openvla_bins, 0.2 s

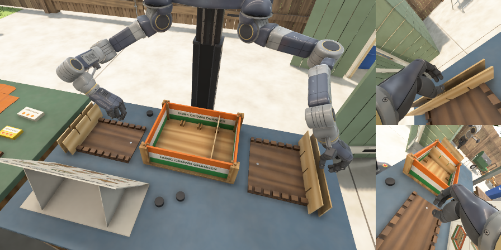R -291 -38 852, -1 69 72, 97 17 -15, 12, tips 15 33 125, 24 60 125, 6 61 126, -10 40 66, -21 39 60. L 495 149 733, -1 69 73, -97 -19 17, 13, tips 15 -33 124, 23 -60 125, 6 -61 125, -10 -40 66, -21 -39 59. Base. Camera 749, 1 -68 -73

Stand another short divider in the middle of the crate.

92 125 132 128 130 129 33 128 128 128 128 128 128 128 128 128 128 128 128 128 128 128 128 128 128 128 128 128 35 128 128 128 128 128 128 128 128 128 128 128 128 128 128 128 128 128 128
